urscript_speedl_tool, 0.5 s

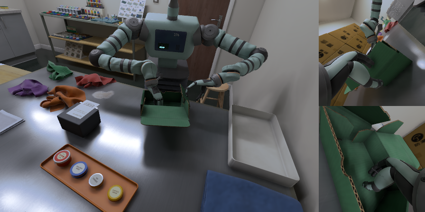R 21 495 656, 0 100 0, 45 0 -89, 26, tips 14 20 104, 18 58 105, 3 59 105. L 192 411 650, -39 90 -18, 92 40 3, 48, tips 13 -9 105, 18 -69 105, 4 -70 105. Base. Camera 509, 4 59 80, 100 -7 0

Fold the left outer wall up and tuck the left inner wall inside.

speedl(in_tool([-0.001, -0.001, 0.000, 0.00, 0.00, 0.00]), a=5) # right
rq_move(169) # right
set_thumb([-0.004, 0.001, 0.001]) # right
set_index([0.000, 0.002, 0.000]) # right
set_middle([0.000, 0.000, 0.000]) # right
speedl(in_tool([0.002, -0.056, 0.071, 0.08, -0.60, 0.03]), a=5) # left
rq_move(101) # left
set_thumb([0.000, 0.000, 0.000]) # left
set_index([0.000, 0.000, 0.002]) # left
set_middle([0.000, 0.000, 0.000]) # left
set_base([0.000, 0.000, 0.000])
